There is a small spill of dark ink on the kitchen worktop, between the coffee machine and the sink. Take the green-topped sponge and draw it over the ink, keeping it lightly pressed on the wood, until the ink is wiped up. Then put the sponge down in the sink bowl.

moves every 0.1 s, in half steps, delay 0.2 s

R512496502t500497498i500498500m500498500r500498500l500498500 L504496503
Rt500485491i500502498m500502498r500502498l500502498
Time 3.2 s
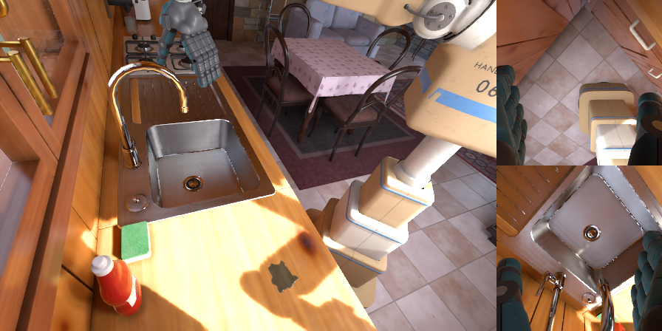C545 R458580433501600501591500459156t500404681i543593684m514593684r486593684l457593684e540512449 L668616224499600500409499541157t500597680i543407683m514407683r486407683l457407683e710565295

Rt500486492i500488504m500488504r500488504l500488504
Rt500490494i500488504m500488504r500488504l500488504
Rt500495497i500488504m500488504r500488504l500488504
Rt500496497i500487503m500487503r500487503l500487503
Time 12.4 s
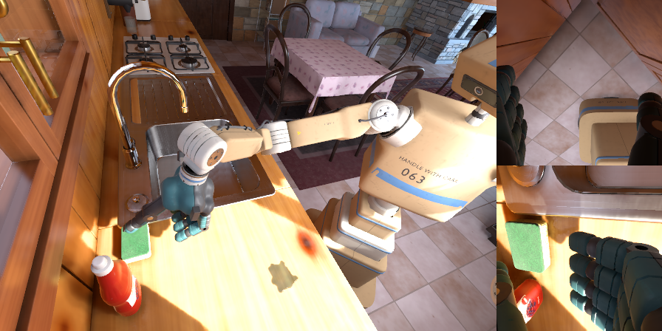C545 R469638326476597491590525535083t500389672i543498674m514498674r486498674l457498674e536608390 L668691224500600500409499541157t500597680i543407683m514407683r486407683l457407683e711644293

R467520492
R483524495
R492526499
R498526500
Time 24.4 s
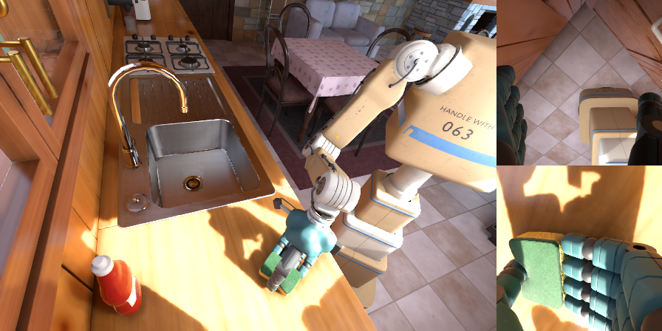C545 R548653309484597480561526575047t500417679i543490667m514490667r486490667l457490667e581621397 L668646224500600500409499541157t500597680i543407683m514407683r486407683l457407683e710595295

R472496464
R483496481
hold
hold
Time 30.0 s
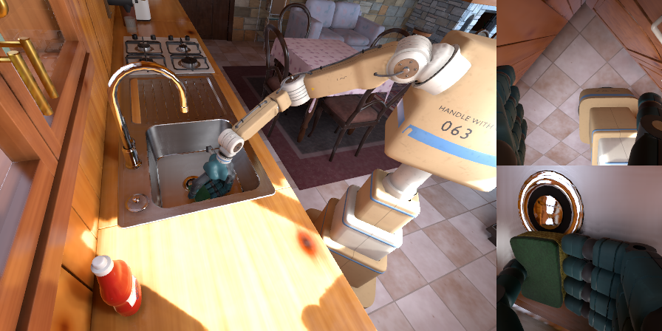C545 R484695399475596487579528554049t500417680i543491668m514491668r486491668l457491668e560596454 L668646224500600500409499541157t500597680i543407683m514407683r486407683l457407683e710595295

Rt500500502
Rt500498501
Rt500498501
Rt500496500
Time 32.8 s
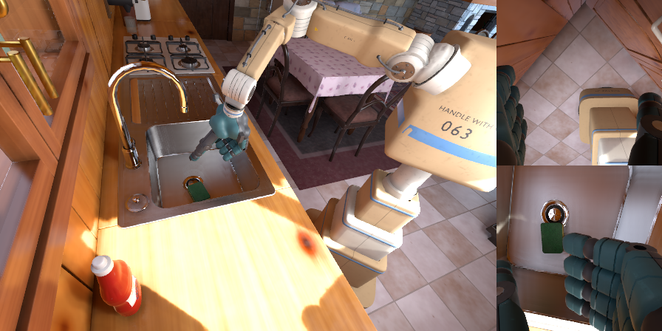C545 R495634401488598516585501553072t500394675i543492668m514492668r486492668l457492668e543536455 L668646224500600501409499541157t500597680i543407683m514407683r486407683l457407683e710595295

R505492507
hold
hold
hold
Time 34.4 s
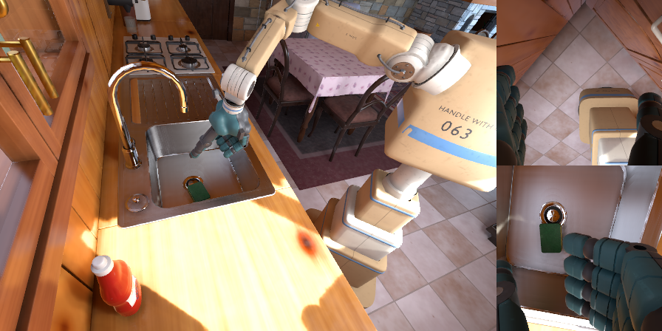C545 R495631401489598518585499553072t500394675i543492668m514492668r486492668l457492668e543532453 L668646224500600501409499541157t500597680i543407683m514407683r486407683l457407683e710595295

hold
hold
hold
hold
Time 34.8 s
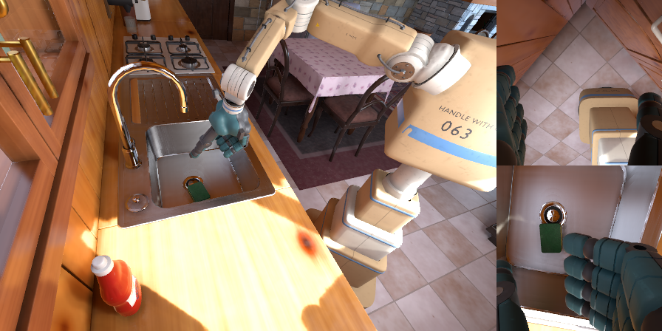C545 R495631401489598518585499553072t500394675i543492668m514492668r486492668l457492668e543532453 L668646224500600501409499541157t500597680i543407683m514407683r486407683l457407683e710595295

done
